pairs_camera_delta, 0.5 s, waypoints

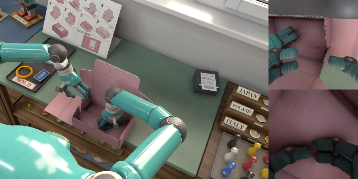R -108 170 1280, -12 62 77, -94 17 -28, 5, tips 0 -12 125, 12 10 126, -12 10 126. L -234 39 1189, 23 74 64, -87 -14 48, 46, tips 0 32 130, 12 -31 131, -12 -31 131. Base. Camera 1861, 11 -63 -77

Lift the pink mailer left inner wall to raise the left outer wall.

R: position x=-2 y=+10 z=+7 rotation rx=-0.6 ry=+0.0 rz=-0.1 grip=+8 thumb thumb_x=+0 thumb_y=-3 thumb_z=+4 index index_x=+0 index_y=+5 index_z=+4 middle middle_x=+0 middle_y=+5 middle_z=+4 | L: position x=-95 y=-25 z=+18 rotation rx=-3.9 ry=+5.0 rz=-4.9 grip=+1 thumb thumb_x=+0 thumb_y=+1 thumb_z=+1 index index_x=+0 index_y=+0 index_z=+0 middle middle_x=+0 middle_y=+0 middle_z=+0 | base forward=+0 left=+0 turn_left=+0.0
